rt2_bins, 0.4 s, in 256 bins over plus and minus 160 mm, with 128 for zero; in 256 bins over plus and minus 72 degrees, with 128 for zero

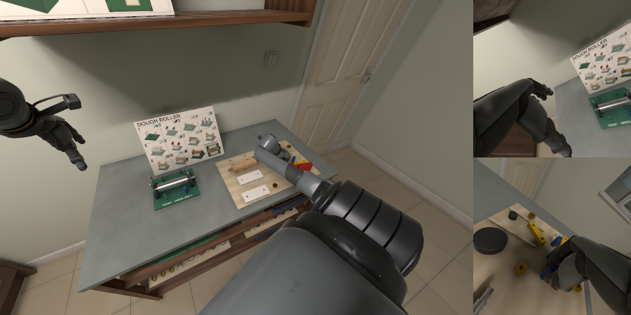R 412 -636 48, 1 0 -100, -39 -92 0, 8, tips 17 36 123, 25 61 124, 6 59 124, -13 41 60. L 604 58 430, 0 0 -100, -100 0 0, 96, tips 17 13 122, 29 -106 123, 6 -107 125, -18 -107 121. Base. Head -41 45. Camera 111 -53 713, 53 -46 -71, -66 -75 0

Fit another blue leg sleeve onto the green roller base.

0 129 129 150 128 128 128 255 128 128 128 128 128 128 128 128 128 128 129 125 128 128 128 128 128 128 0 128 128 128 128 128 128 128 128 128 128 128 128 128 128 128 128 128
